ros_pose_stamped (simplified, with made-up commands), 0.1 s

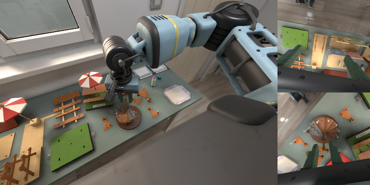R 421 -86 176, 0 0 -100, 47 88 0, 27. L 324 389 291, 0 0 -100, 0 100 0, 110. Base. Head -26 51. Camera 183 -33 521, 56 -27 -78, -43 -90 0
right_pose: {position: {x: 0.4208, y: -0.0859, z: 0.1761}, orientation: {x: 0.243, y: 0.970, z: -0.001, w: 0.001}}
right_gripper: {position: 0.0270}
left_pose: {position: {x: 0.3238, y: 0.3889, z: 0.2906}, orientation: {x: -0.001, y: 1.000, z: 0.000, w: 0.002}}
left_gripper: {position: 0.1100}
base: {forward: 0.0000, left: 0.0000, turn_left: 0.000}
head: {pan: -0.447, tilt: 0.896}

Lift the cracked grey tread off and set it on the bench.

right_pose: {position: {x: 0.4212, y: -0.0854, z: 0.1411}, orientation: {x: 0.240, y: 0.971, z: 0.000, w: 0.001}}
left_pose: {position: {x: 0.3236, y: 0.3888, z: 0.2903}, orientation: {x: -0.001, y: 1.000, z: 0.000, w: 0.002}}
base: {forward: -0.0001, left: -0.0001, turn_left: 0.000}
